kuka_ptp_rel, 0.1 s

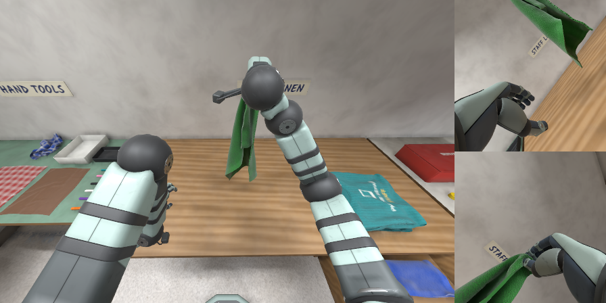R joints 81 7 145 101 6 100 -138, 595 -72 1382, 70 -10 -71, 70 -10 71, 0, tips 12 39 102, 15 51 106, 2 48 105, -11 43 102. L joints 117 -13 -6 139 55 99 63, 463 213 1003, 56 -13 -82, -79 19 -58, 43, tips 12 -11 105, 18 -67 105, 3 -67 105, -11 -68 102. Torso joints 794. Base. Head 0 42. Camera 139 0 1534, 74 0 -67, 0 -100 0

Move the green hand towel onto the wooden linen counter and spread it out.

L: GRIP(43.8)
